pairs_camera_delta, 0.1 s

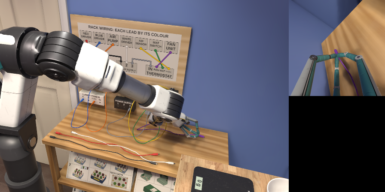R 295 213 1319, 71 54 46, -69 68 26, 0, tips 0 -5 199, 7 3 199, -4 2 200. Base. Camera 1629, 4 -87 -50

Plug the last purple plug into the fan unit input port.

position x=-3 y=-4 z=-9 rotation rx=-0.3 ry=+0.1 rz=+0.1 grip=+19 thumb thumb_x=+0 thumb_y=+16 thumb_z=-7 index index_x=-21 index_y=-11 index_z=-10 middle middle_x=+23 middle_y=-13 middle_z=-12 | base forward=+0 left=+0 turn_left=+0.0
